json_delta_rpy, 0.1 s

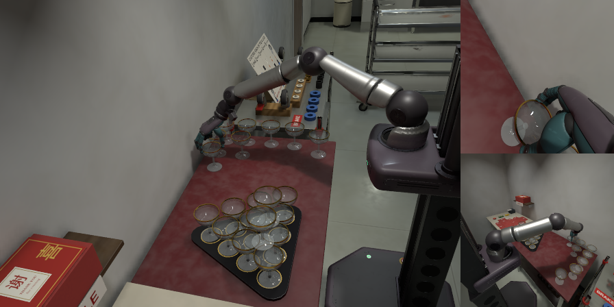R 759 -129 104, 0 0 -100, 87 49 0, 75, tips 15 2 125, 24 93 126, 6 92 125, -10 40 61, -21 39 55. Base. Camera 242 1113 960, 28 -78 -56, -96 -27 -9

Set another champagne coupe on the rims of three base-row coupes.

{"arm": {"position": {"x": -4.8, "y": 10.0, "z": 16.3}, "rotation": {"roll": 0.0, "pitch": 0.1, "yaw": 1.6}, "grip": 0.63}}
